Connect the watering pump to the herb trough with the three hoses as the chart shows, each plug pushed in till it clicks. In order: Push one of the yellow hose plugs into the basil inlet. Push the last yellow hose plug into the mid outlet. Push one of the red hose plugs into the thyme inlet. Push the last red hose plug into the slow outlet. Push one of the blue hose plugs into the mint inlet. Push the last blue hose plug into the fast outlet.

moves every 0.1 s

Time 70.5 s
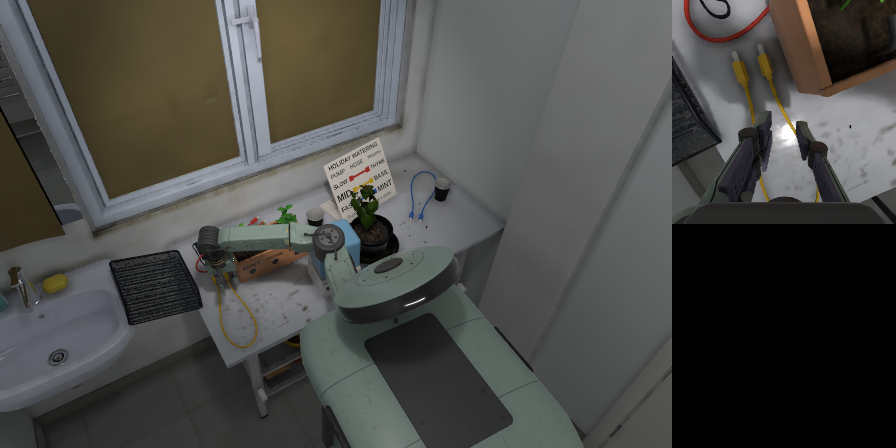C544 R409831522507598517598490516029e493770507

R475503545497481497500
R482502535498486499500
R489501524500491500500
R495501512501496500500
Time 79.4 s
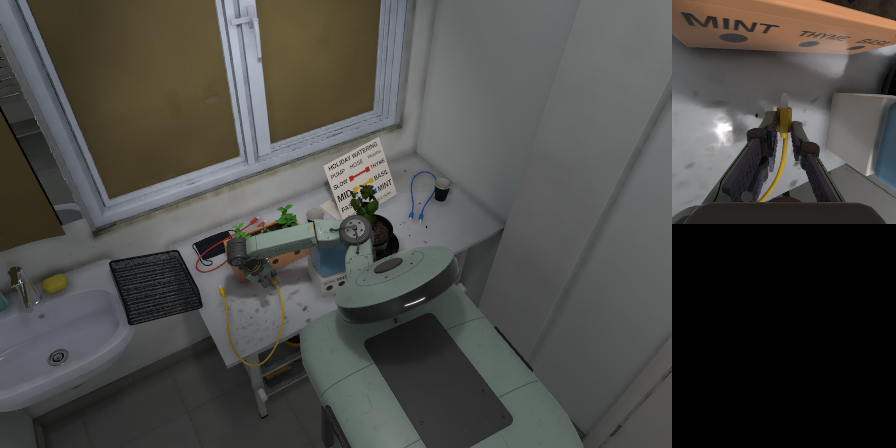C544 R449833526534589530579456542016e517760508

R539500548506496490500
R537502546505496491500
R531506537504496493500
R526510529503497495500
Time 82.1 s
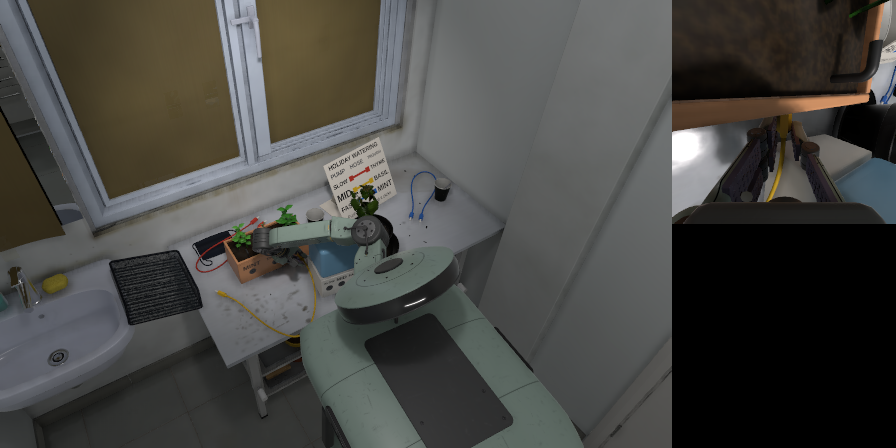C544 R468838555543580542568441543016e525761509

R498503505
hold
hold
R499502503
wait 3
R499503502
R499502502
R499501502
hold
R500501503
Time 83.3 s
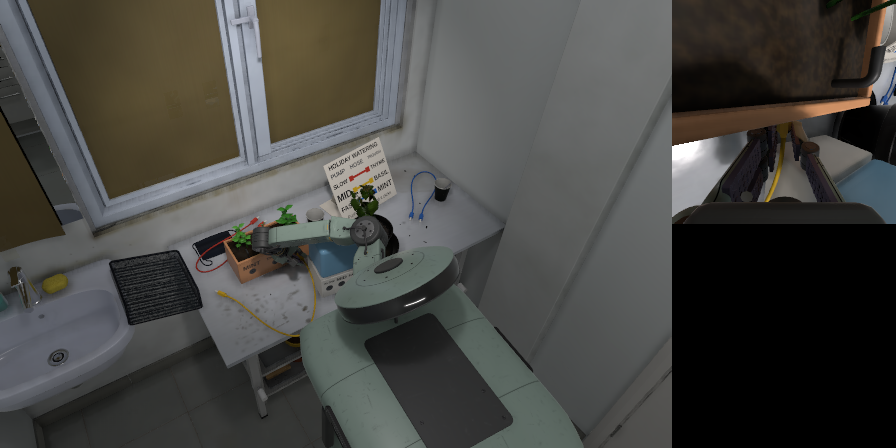C544 R468838556543580541568441544016e525762509

hold
R500502503
hold
R501503503
R500503502
R499504502
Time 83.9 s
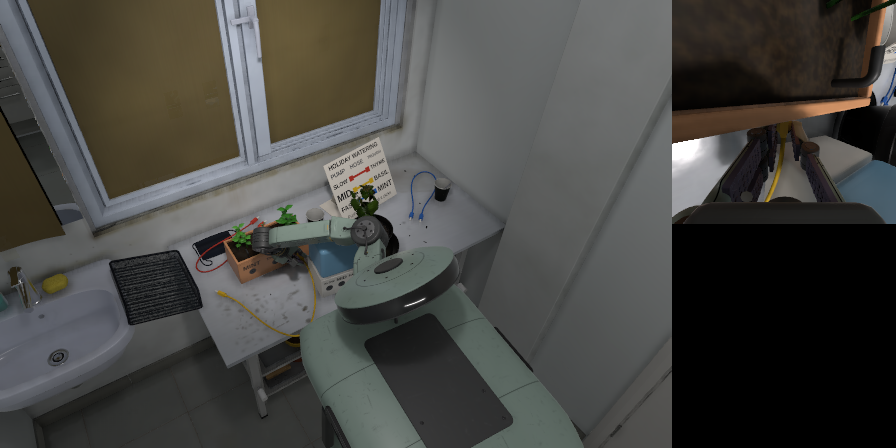C544 R468839556543580541568441544016e525762509

hold
hold
R498503501
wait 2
R497501501
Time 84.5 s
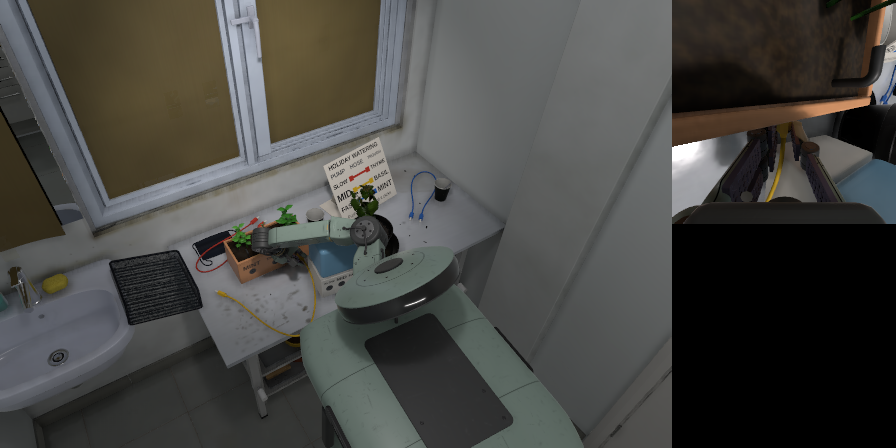C544 R468839556543580541568441543016e524762509

hold
R497500501
R498499501
hold
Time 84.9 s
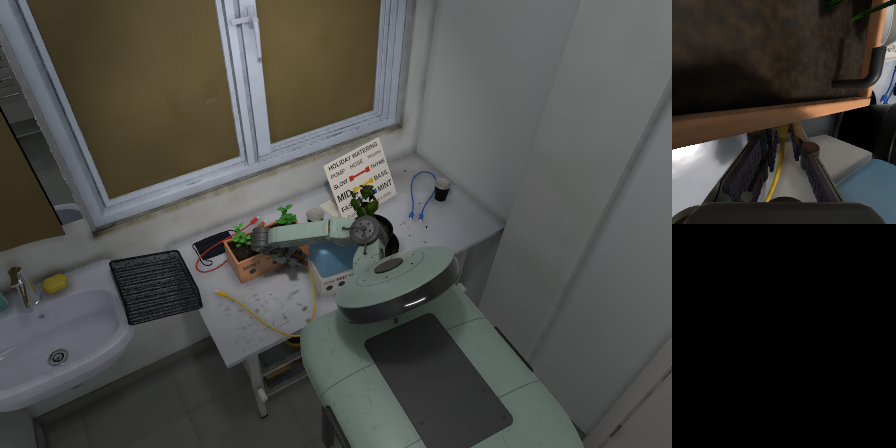C544 R468839556544580541568441543016e524762509

R498498501
R498498502
R499498502
hold
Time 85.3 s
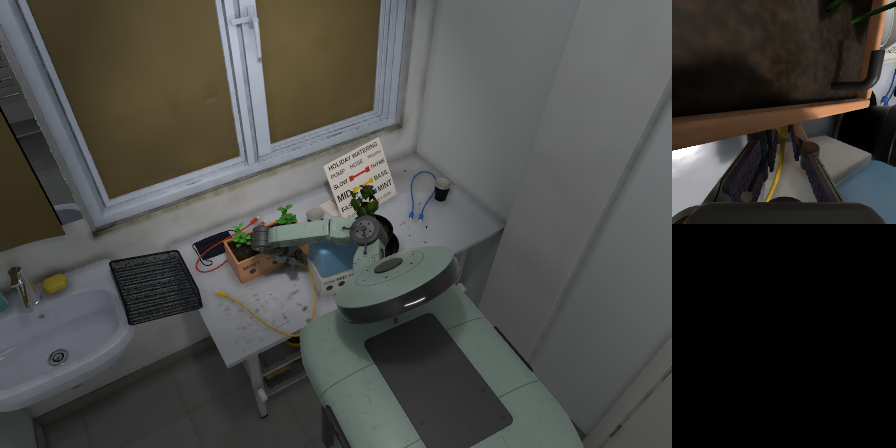C544 R468838556543581540568441544016e524762509

R498499502
R498499502501499501500
hold
R498500503500500502500
hold
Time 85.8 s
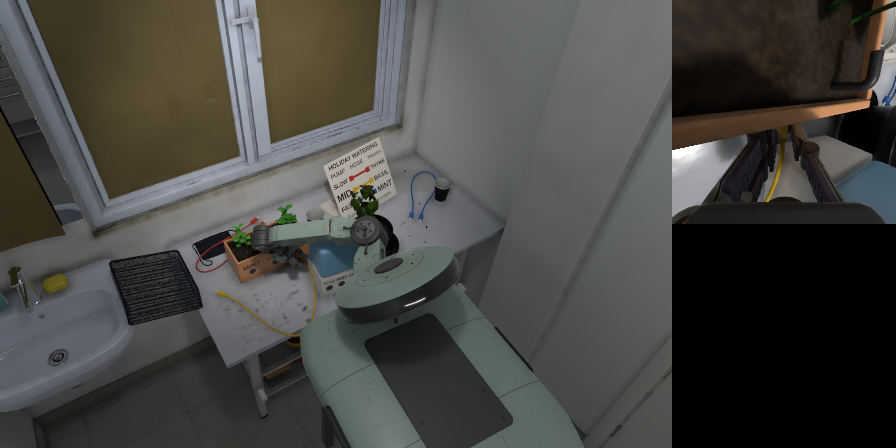C544 R468838556543581539569443544016e525762509

hold
R498500502500499500500
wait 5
R498501502
R498501501
R498500501
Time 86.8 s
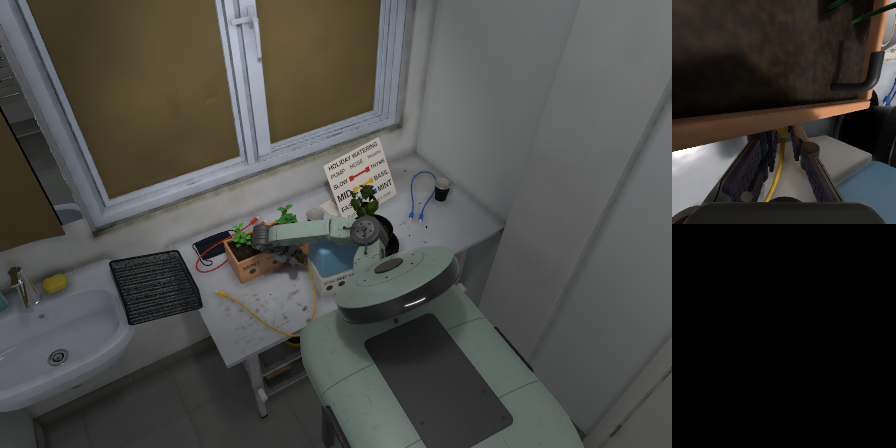C544 R468838556543581539568442545016e525762509

R498499502
hold
R499500502
hold
R499500503
hold
R499501502
R499502502
hold
R498502502
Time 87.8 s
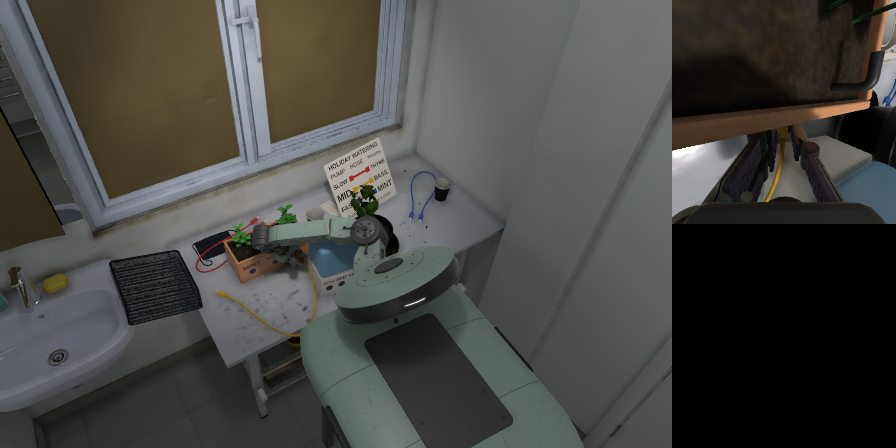C544 R468838556543581539568443545016e525762509

R497502501
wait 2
R497501501
R496500500
hold
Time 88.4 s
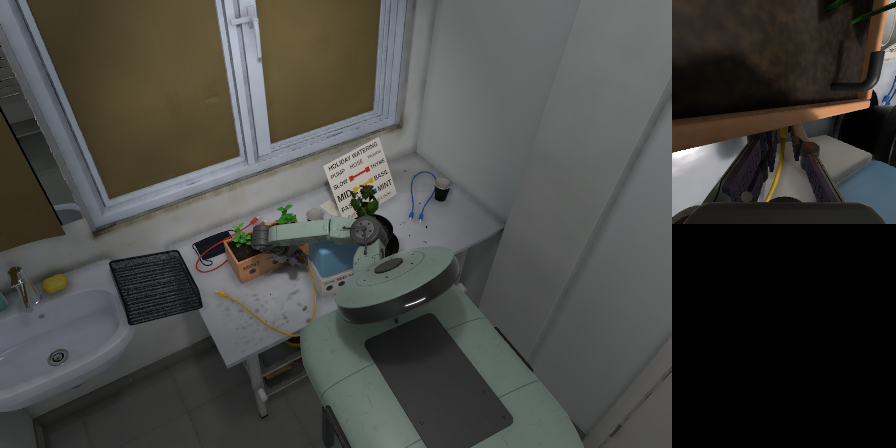C544 R468838556543581539568442544016e524762509

R497499501
R497498501
hold
R497497501
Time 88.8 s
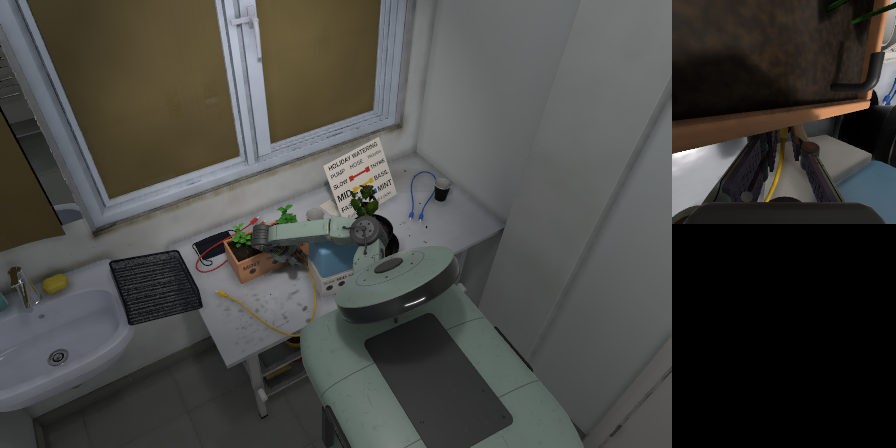C544 R467838556543581539568442545016e524762509

R498497502
hold
R499498503
R500498503
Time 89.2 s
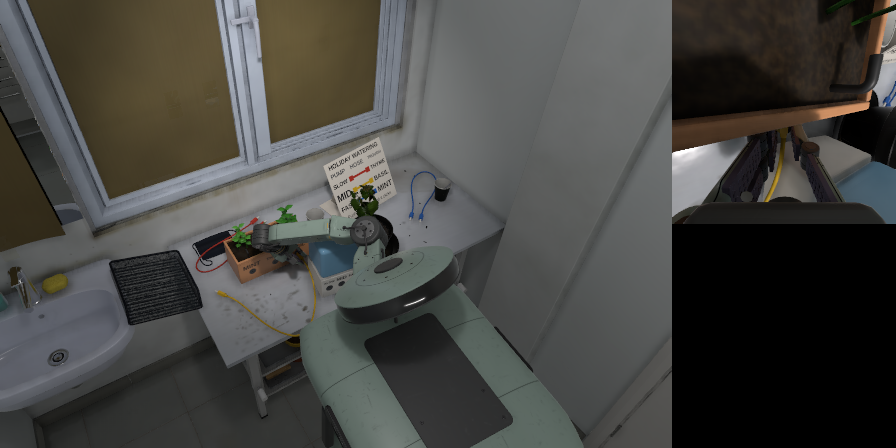C544 R467838556543582539568443546016e525762509

hold
R499499502
R498499502501500501500
R498499502501500502500
R499499502500500502500
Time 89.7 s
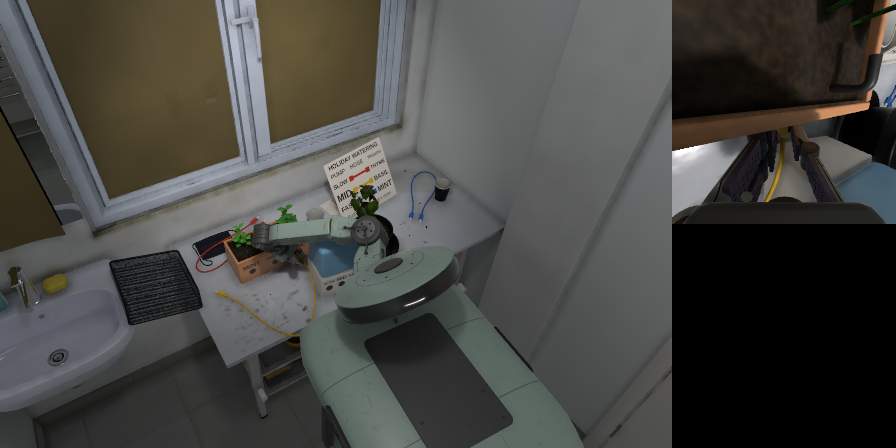C544 R467838556542582538569443546016e525762509

R499500502
R500500503501500501500
R500501503
R500502503
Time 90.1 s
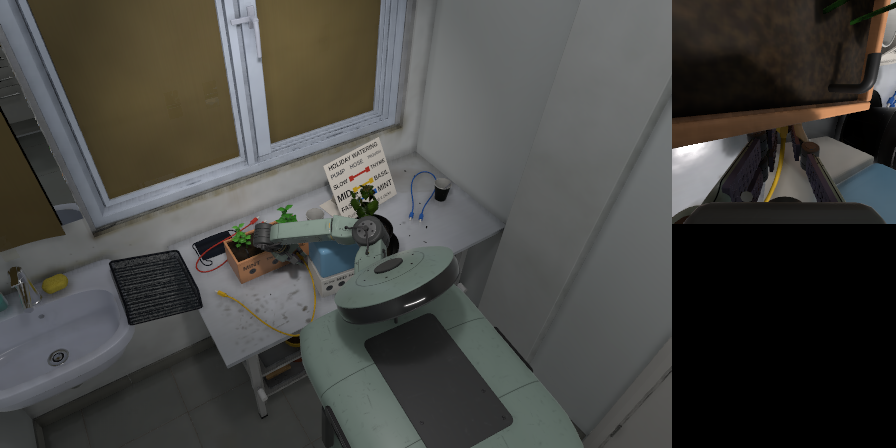C544 R467838556541583538569445546016e526762509

R501503503
R501504503
R500505503
R500506503
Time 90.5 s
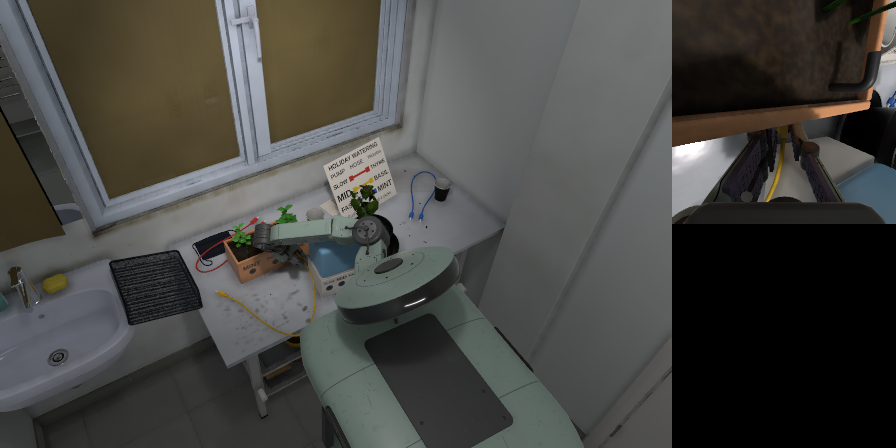C544 R467838556541583539570444545016e526762509

R500507503
hold
R500505502
R499503502
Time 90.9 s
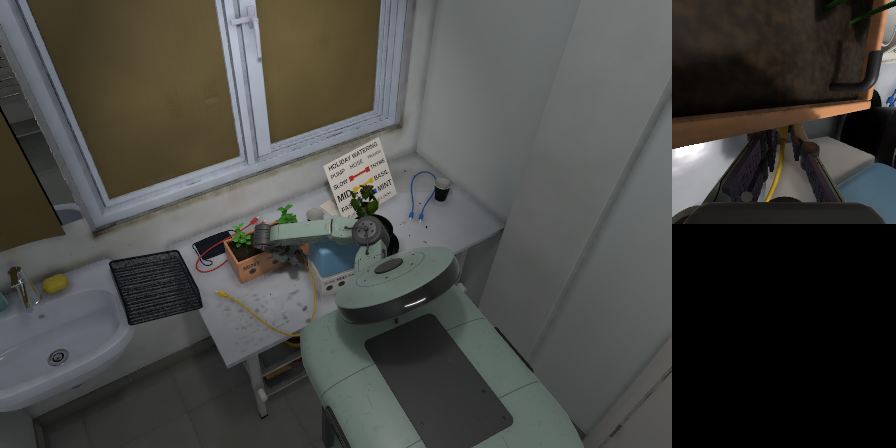C544 R468838556541582539570444545016e526762509

R499502501
R499500501500500499500
R498499501
R498498502
